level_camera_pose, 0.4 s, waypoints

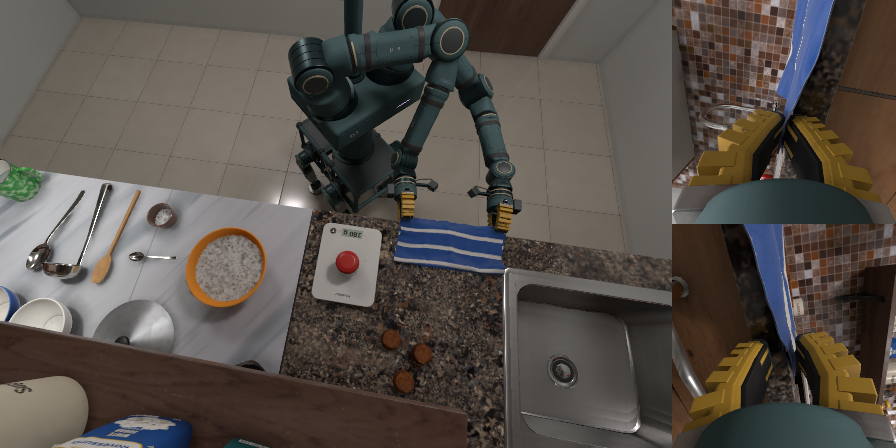R 180 843 320, -5 -2 -100, 0 -100 2, 23. L 443 836 275, -22 -9 -97, -2 100 -9, 1. Camera 840, -3 94 34, 100 3 0
R545711330495498400500400502023 L611709319478491403498600491001

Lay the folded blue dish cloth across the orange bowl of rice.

R545709329495496400501400503001
